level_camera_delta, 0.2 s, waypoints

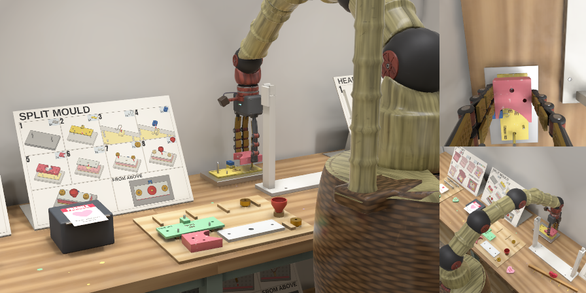R 78 533 1879, 0 100 0, 47 0 -88, 59. Camera 604, 0 26 96, 100 1 0

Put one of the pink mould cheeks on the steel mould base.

R501502499500500501490
